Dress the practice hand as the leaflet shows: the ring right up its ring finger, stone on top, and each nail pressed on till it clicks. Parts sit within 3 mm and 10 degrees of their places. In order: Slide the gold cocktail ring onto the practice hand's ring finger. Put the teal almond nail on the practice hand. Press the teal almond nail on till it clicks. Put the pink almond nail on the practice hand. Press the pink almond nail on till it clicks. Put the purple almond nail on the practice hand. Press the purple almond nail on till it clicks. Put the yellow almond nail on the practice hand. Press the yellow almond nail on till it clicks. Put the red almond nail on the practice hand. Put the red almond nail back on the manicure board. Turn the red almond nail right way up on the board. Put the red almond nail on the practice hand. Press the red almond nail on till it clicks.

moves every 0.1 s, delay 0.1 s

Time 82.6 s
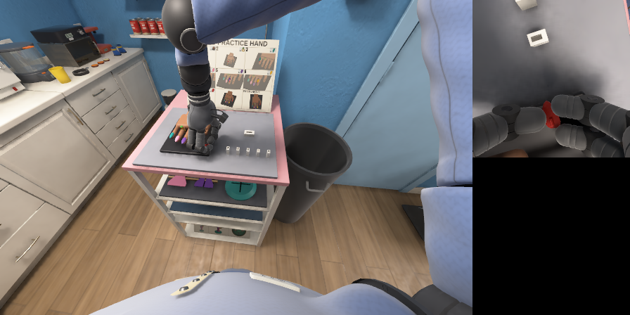C549 R477602354500600500453500412006t500484658i515509659m485515659e580480349

R506481498
R509477499e511487489
R510477501
R508482501
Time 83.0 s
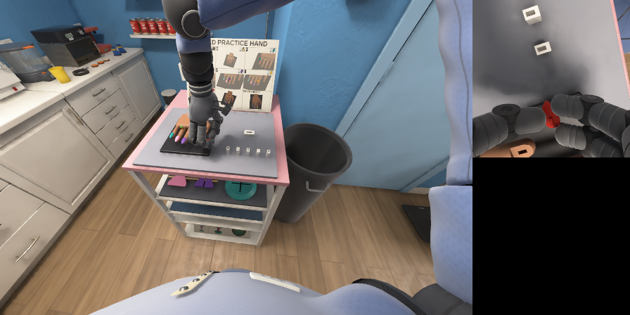C549 R480594354500600500453500412006t500483659i515509660m485515660e584476346

R504489501
R501495500
hold
R499499499500500499500
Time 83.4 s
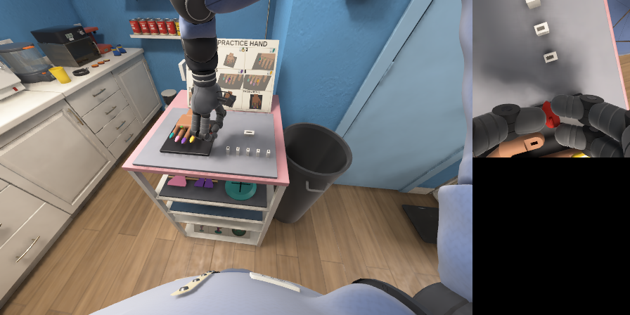C549 R483589355500600500453500412006t500483659i515509660m485515660e587473343

hold
hold
R504500504500499500500
R510501511500498500500
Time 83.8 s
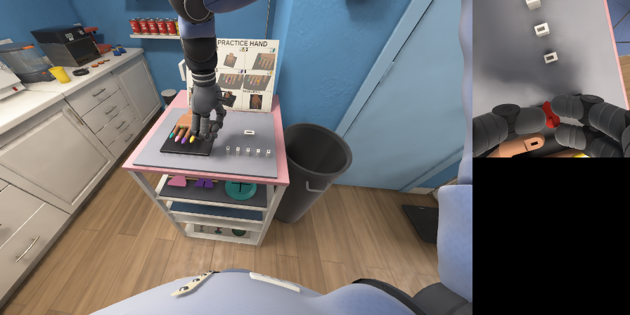C549 R483589355500600500453500412006t500483659i515509660m485515660e587473343

R518502519500498500500
R523503525500497500500e519504497
R523504526500496500500
R520506523500496500500
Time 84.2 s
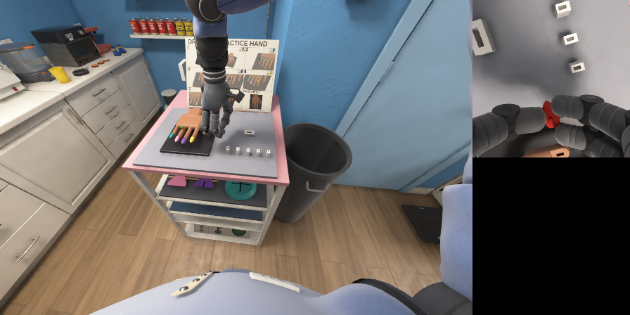C549 R490590363500600499456499410006t500483659i515509660m485515660e593474342

R514511517
R509516511
R506519506501500499500
R503519504
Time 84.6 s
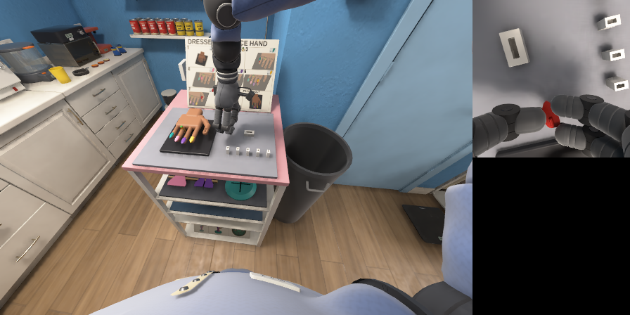C549 R497595371500600499459499409006t500483659i515509660m485515660e598478343

R501516502
R501513501
R501509500e501505503
R500506500
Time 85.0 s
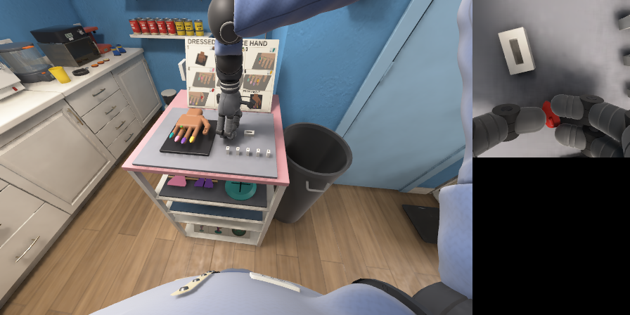C549 R499603372500600499460499409006t500483659i515509660m485515660e598482346

hold
hold
hold
hold
Rt500502499i500499500m500499500
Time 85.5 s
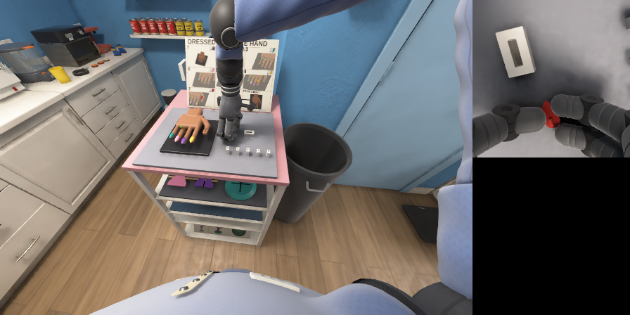C549 R499605373500600499460500409006t500483659i515509660m485515660e598483347

Rt500501500
Rt500499500i500501500m500501500
Rt500498500i500502500m500502500
Rt500496500i500504500m500504500
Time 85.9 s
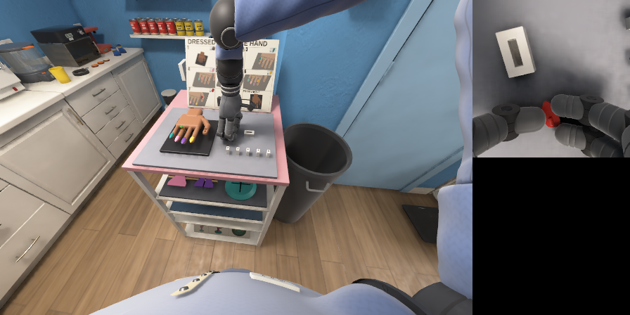C549 R499605373500600500460500409007t500483659i515509660m485515660e598483347

Rt500493500i500512500m500507500
Rt500495500m500505500
hold
hold
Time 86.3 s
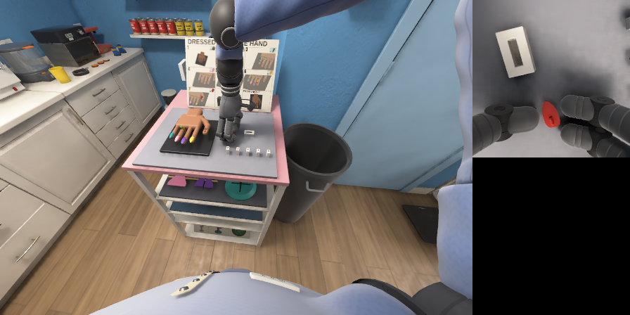C549 R499605373500600500460500409021t500477659i515519660m485521660e598483347

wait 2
Rt500501500
hold
R499494499
R498489499
R497483499
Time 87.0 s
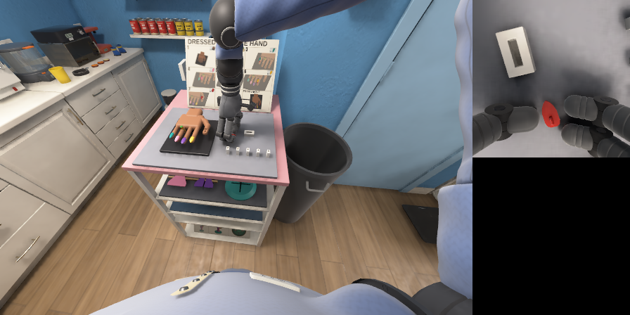C549 R499604373500600499460500409022t500477659i515521660m485521660e598482346

R497478500
R496473501
R495472501e498485491
R496477500
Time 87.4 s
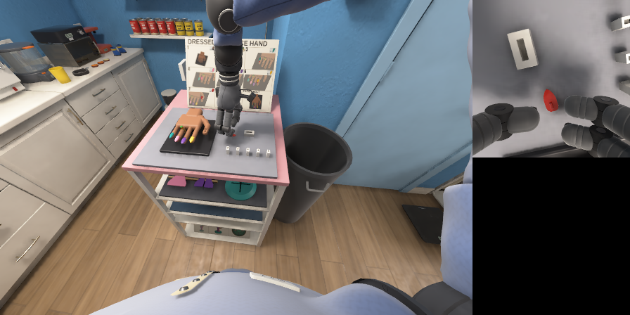C549 R498597373500600500460500409022t500477659i515521660m485521660e598478344

R497484500
R498492500
hold
hold
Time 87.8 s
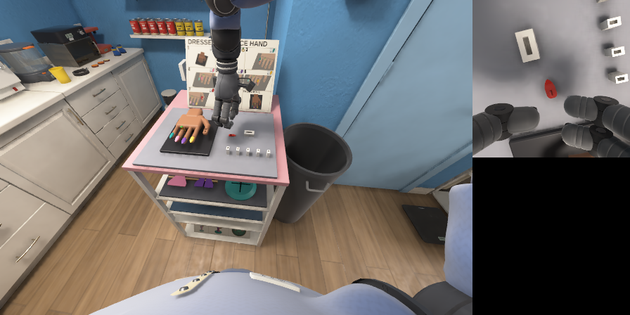C549 R497588373500600500459500409022t500477659i515521660m485521660e597474341

hold
Rt500497503i500503503m500503503
Rt500483514i500517513m500517513
Rt500460520i500542520m500542520
Rt500443515i500556515m500556515
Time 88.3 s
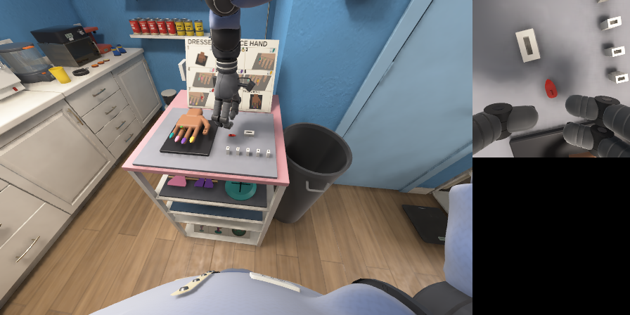C549 R497588373500600500460500409031t500473664i515526665m485526665e597474341

Rt500453506i500550505m500550505
Rt500473499
Rt500486496i500514497m500514497
Ri500505499
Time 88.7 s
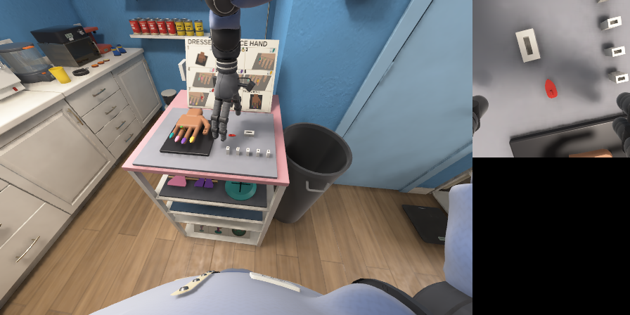C549 R497588373500600500460500409142t500418680i515582680m485582680e597474341

Rt500495498m500502499
R499499499500498500500t500507500i500494500m500495500
R499498499500491499500t500514500i500488500m500488500
R499497498500484498500i500489500m500489500
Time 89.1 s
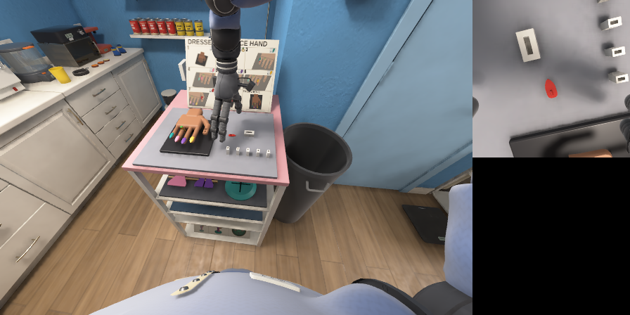C549 R497588373500600499461500408152t500410677i515589678m485589678e597474341

R498497498500482498500t500509499i500490499m500490499
R498498498500482498500t500506500i500489500m500490500e491493497
R498498498500482498500t500505500i500489500m500489500
R498498498500482498500t500505500i500489500m500489500
